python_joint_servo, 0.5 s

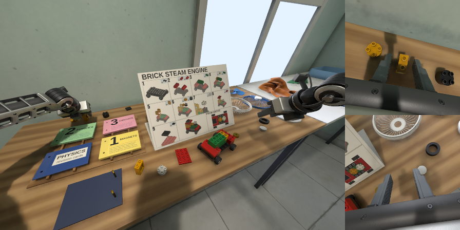R joints 119 65 -120 102 -101 49 34, 559 -326 865, 63 9 -77, 14 -99 0, 41. L joints 85 69 -94 80 -123 53 54, 575 530 782, 56 33 -76, 51 -86 0, 41. Torso joints 241. Base. Camera 128 10 1132, 82 9 -57, 11 -99 0
right.servo_j([2.074, 1.142, -2.101, 1.787, -1.757, 0.855, 0.595])
right.gripper.move(0.041)
left.servo_j([1.490, 1.205, -1.642, 1.388, -2.139, 0.930, 0.949])
left.gripper.move(0.041)
torso.move(0.241)
base.move(0.000, 0.000, 0.000)

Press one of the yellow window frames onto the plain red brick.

left.servo_j([1.492, 1.205, -1.640, 1.390, -2.139, 0.933, 0.949])
left.gripper.move(0.007)
